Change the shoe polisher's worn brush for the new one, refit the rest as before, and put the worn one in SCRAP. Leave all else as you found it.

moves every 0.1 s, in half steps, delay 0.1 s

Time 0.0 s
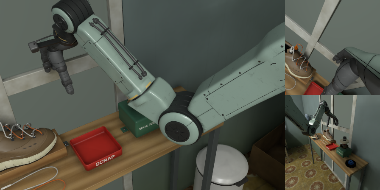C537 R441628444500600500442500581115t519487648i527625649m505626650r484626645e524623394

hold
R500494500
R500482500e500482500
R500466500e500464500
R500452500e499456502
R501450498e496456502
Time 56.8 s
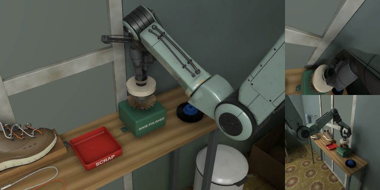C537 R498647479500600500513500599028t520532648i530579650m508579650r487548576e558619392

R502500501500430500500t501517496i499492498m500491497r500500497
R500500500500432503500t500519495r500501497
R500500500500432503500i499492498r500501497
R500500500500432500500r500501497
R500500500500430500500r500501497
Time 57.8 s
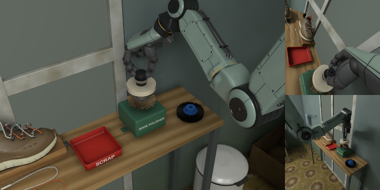C537 R498647479500600501404500528028t519532648i531579650m508579650r487551568e565617402

R500500500500416500500
R500500500498414499500
R499500502498420499500
R500496500498452499500
R500494500498484499500
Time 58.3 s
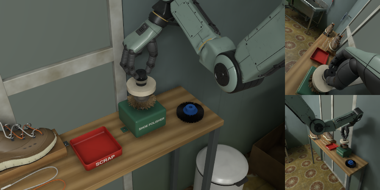C537 R498647479500600501412500452028t520532648i531579650m508579650r487552567e558606421

hold
R498498499t501512497i499495499m499493498
hold
hold
R500486500
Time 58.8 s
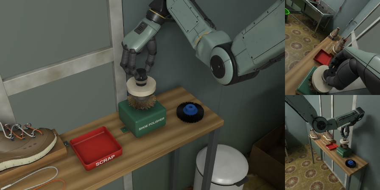C537 R498646479500600500416500446028t519532648i531579650m508580650r487552567e556604424

R503470500
R512460508500504500500
R527464518500510500500
R548492533500516500500
R567524548500520500500
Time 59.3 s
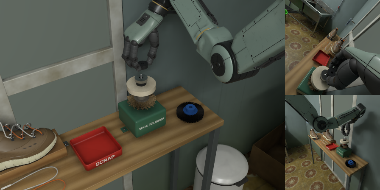C537 R501639481500600500414500449028t520533648i531579650m507579650r487552567e557604425

R573548553500526500500
R570558550500530500500t502513497i499494498m500493497
R566566546500532500500t502514497i499493498m500492497
R563570544501534498500t502516496
R560574541501534498500t501517496i499493498m500492497
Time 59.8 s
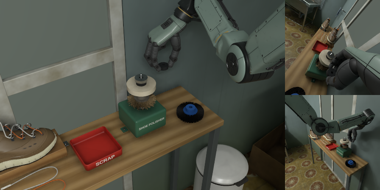C537 R519651495499600499404499472027t520533648i531579650m507579650r487552567e568606426

R555578540503534500500
R551582539503534500500
R549584535501534498500
R543588530501530498500
R537590527503526500500
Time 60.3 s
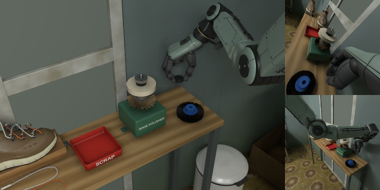C537 R534673505500600499400500504027t520533648i531579650m507579650r487552567e575607425

R525584519503522500500
R515572513503516500500
R506554505503510500500
R502538501
R499528502
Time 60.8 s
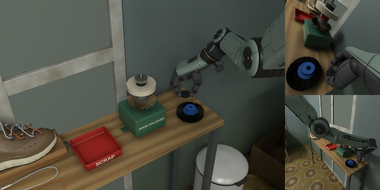C537 R541694510499600499402500522027t520533648i531579650m507579650r487552567e578604429

R499522502
hold
R500502500
hold
hold
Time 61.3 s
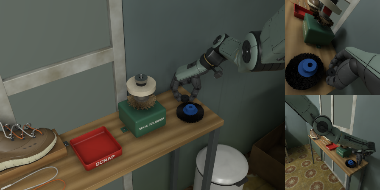C537 R541698510500600500403500522027t520533648i531579649m507579650r487552567e577602432

Rt500512497i499494499m500494498
Rt500504499i500498499m500498499
Rt500499500i500501500m500501500
hold
Ri500501500m500501500
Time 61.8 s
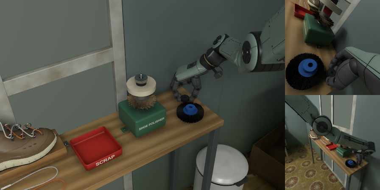C537 R541698510500600500403500522030t520531649i531580650m507580650r487552567e577602432

Rt500499500i500501500m500501500
Rt500497500i500503500m500503500
Rt500493500i500507500m500508500r500498504
Rt500491500i500510500m500510500r500497507
Rt500491500i500510500m500510500r500497508
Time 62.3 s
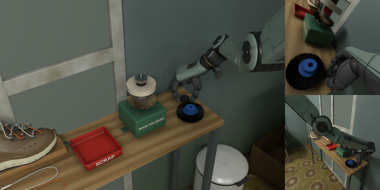C537 R541698510500600500403500522041t520526649i531586650m507586650r487551569e577602432

Rm501506500r500499507
Rr500500505
Rr500500503
Rr500500502
R500496500
R500482500
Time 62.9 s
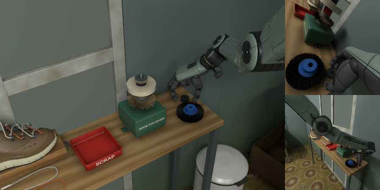C537 R541698510500600500403500522056t520519649i531594650m508594650r487549579e577602432

R498464499
R494446495
R488436490
R479428484
R470420479
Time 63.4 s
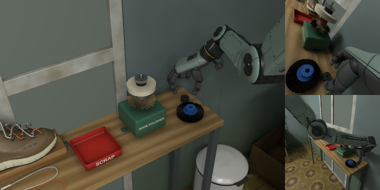C537 R539687509500600500403500522056t520519649i531594650m508594650r487549579e577608424

R461418474
R454416468
R448418463
R445422460
R440426456
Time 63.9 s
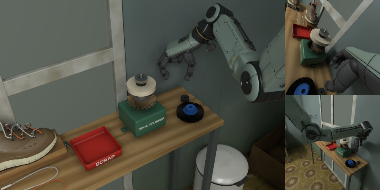C537 R529665501500600501403500523056t520519649i531594650m508594650r487549579e574613415

R436428455497502500500
R434434454
R431438451
R428450448
R422468446
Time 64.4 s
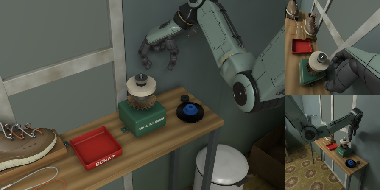C537 R512646489500600500403500524056t520519649i531594650m508594650r487549579e568615409

R434496454
R463534473
R485554490
R498548499
R502530501
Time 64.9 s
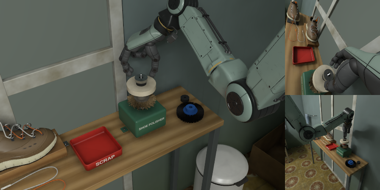C537 R498648479500600500403500523056t520519649i531594650m508594650r487549579e564617404

hold
R500502500
R500500500
hold
Rt500503500i500497500m500497500
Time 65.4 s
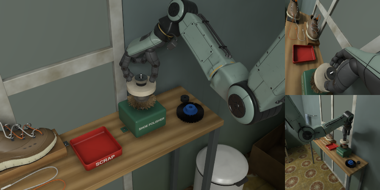C537 R498652479500600500403500523056t520519649i531594650m508594650r487549579e565617403

Rt500505500i500495500m500495500
Rm500495500
Rt500504500i500496500m500495500
Rt500504500i500496500m500495500
Ri500496500m500495500
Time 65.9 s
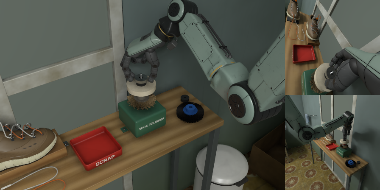C537 R498652479500600500403500523046t520524649i531589650m508588650r487549579e565617403

Rt499504500i500496500m500495500
Rt499504500i500496500m500495500
Rt500499500i500496500m499500500
Rt500502499i499500500m500499499
Rt500507499i499499500m500497499r500500499
Rt501511498i500498499m500495498r500500496
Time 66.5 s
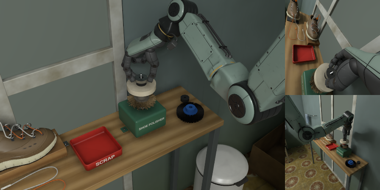C537 R498652479500600500403500523039t519526649i531583650m508584650r487549579e565617403

R500492500m500495499
R500476500i500496499r500500496
R500462500r500500497
R500456500t500508499r500500497
R506456502t500510498m500494498r500501497
